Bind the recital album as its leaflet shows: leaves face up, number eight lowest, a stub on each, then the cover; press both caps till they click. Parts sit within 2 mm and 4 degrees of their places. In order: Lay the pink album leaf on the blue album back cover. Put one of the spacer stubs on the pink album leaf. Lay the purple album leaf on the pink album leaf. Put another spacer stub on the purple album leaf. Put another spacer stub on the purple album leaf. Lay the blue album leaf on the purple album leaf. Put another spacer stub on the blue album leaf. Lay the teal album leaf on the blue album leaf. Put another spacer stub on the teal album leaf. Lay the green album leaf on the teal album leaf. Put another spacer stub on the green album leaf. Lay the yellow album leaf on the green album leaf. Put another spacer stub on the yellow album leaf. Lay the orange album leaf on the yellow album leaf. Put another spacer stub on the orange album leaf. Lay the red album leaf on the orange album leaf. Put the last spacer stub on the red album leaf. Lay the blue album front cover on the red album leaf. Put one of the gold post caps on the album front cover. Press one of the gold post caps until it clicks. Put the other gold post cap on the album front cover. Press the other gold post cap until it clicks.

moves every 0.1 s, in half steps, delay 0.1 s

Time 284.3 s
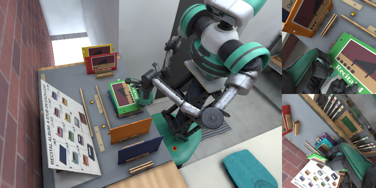C548 R506692437410486458482598506000t515540624i525553625m507555625r490543556l478541551e577674532 L519692413492577564491436576009t515465624i524441626m506441625r490459566l479461560e590647355

R501500501
Rt506525489 L500498500
R500498500
hold
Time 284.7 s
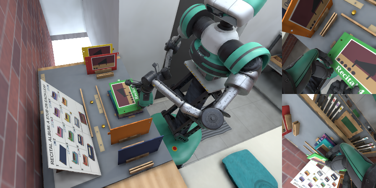C548 R507693437410486458482598506000t515540624i525553625m507555625r490543556l478541551e577674532 L519694413492577564491436576009t515465624i524441626m506441625r490459566l479461560e591648355

hold
hold
Rt503513495i498494497m499494497 L500504500
R500496500500500497500t499500500i500499500m500499500 L500510503
R500500503503502486500t500499500i500501500m500501500 L500512503
